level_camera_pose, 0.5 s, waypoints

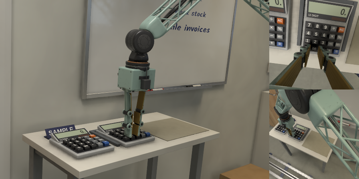R 22 391 1236, 0 100 0, 74 0 68, 28. Base. Camera 1248, 1 19 98, 100 -8 0
R505598559500600500574500568028 B500500500

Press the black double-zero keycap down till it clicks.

R506597559500600500574500568000
